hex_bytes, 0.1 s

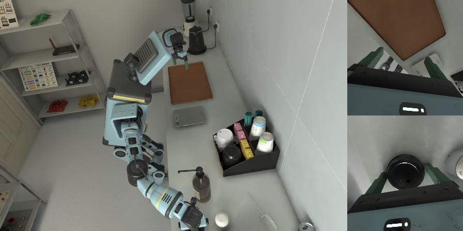R -73 1151 427, -3 98 21, 99 1 10, 104. L -85 918 1462, 1 100 0, 69 -1 -72, 110. Base. Camera 1165, -10 69 72, 99 15 0

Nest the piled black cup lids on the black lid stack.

80080080080080080015E800800800800800800000800800800
